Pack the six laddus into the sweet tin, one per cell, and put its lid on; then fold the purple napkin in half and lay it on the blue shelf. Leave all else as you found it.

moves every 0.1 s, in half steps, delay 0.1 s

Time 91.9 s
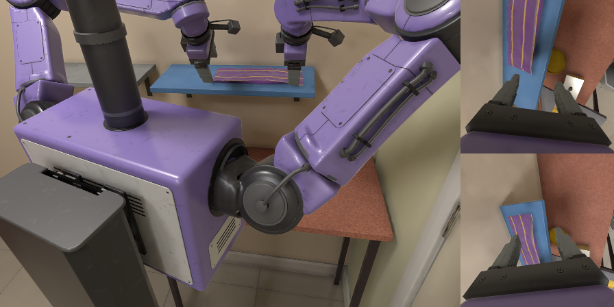C536 R537580451511583555484556419070e558524342 L481580463511583555484556419070e391524439

hold
hold
hold
hold
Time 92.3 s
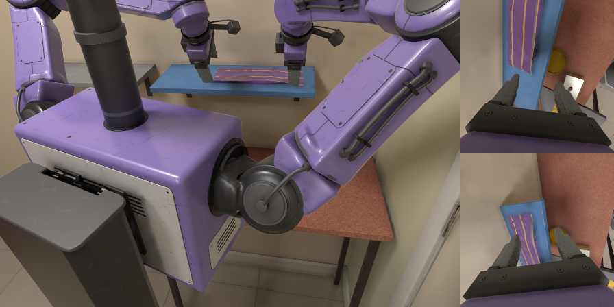C536 R537580451511583555484556419070e558524342 L481580462511583555484556419070e391524439

done
